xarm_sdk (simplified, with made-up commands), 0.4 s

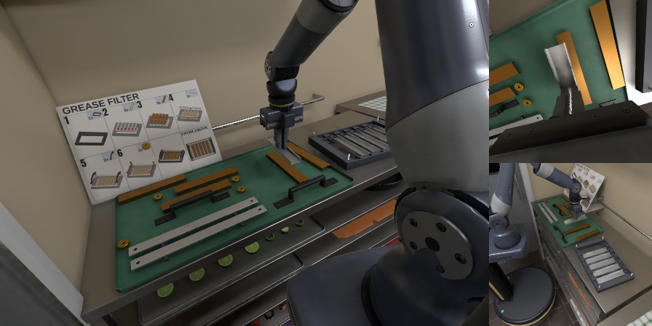R 518 66 95, 4 1 -100, 20 -98 -1, 7. Base. Camera -65 244 417, 85 -9 -52, -17 -98 -10
arm.set_servo_cartesian([517.5, 66.4, 95.4, -179.7, -2.5, 11.3])
arm.set_gripper_position(57)
base.move(0.0, 0.0, 0.0)

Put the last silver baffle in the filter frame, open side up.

arm.set_servo_cartesian([544.1, -33.0, 95.2, -179.9, -3.0, 10.5])
arm.set_gripper_position(85)
base.move(0.0, 0.3, 0.0)
